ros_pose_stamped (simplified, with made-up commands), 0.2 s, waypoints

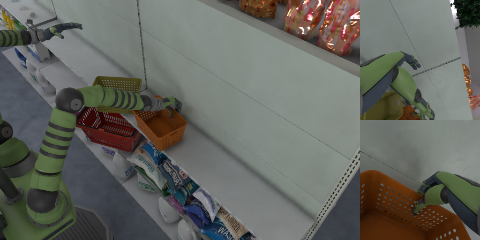R 807 -163 468, 32 -4 -95, 94 -10 32, 24, tips 15 21 147, 23 61 143, 6 58 144. L 591 377 807, 39 -91 11, -92 -38 10, 118, tips 15 27 141, 23 -110 144, 6 -110 144. Camera 28 -1091 1658, 46 52 -72, 74 -67 -1
right_pose: {position: {x: 0.8074, y: -0.1626, z: 0.4685}, orientation: {x: 0.735, y: 0.658, z: 0.108, w: 0.123}}
right_gripper: {position: 0.0237}
right_thumb: {thumb_x: 0.0147, thumb_y: 0.0210, thumb_z: 0.1466}
right_index: {index_x: 0.0230, index_y: 0.0613, index_z: 0.1434}
right_middle: {middle_x: 0.0059, middle_y: 0.0581, middle_z: 0.1436}
left_pose: {position: {x: 0.5914, y: 0.3767, z: 0.8072}, orientation: {x: 0.574, y: -0.339, z: 0.602, w: 0.439}}
left_gripper: {position: 0.1181}
left_thumb: {thumb_x: 0.0151, thumb_y: 0.0275, thumb_z: 0.1409}
left_index: {index_x: 0.0232, index_y: -0.1102, index_z: 0.1438}
left_middle: {middle_x: 0.0061, middle_y: -0.1103, middle_z: 0.1437}

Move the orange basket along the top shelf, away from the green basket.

right_pose: {position: {x: 0.8075, y: -0.1624, z: 0.4675}, orientation: {x: 0.735, y: 0.658, z: 0.109, w: 0.122}}
right_gripper: {position: 0.0152}
right_thumb: {thumb_x: 0.0147, thumb_y: 0.0260, thumb_z: 0.1465}
right_index: {index_x: 0.0230, index_y: 0.0573, index_z: 0.1434}
right_middle: {middle_x: 0.0059, middle_y: 0.0531, middle_z: 0.1436}
left_pose: {position: {x: 0.5912, y: 0.3767, z: 0.8072}, orientation: {x: 0.574, y: -0.340, z: 0.602, w: 0.439}}
